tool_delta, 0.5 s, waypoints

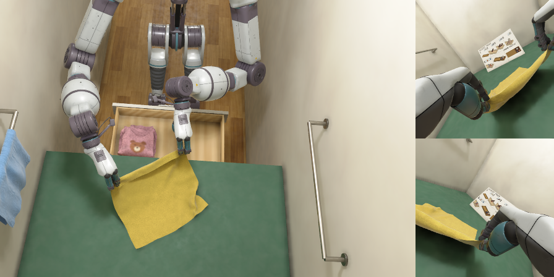R -204 1428 528, 15 94 -30, 43 -34 -84, 0, tips 22 49 154, 32 66 155, 6 63 153. L 53 1428 683, 8 94 -32, -24 33 91, 0, tips 23 -51 152, 30 -70 153, 6 -64 154. Base. Camera 2385, 10 88 46, 99 -11 0

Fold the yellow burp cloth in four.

R499482486500499502500t502528489i497481492m501494497 L506516486500499499500t501480491i499513495m501506497
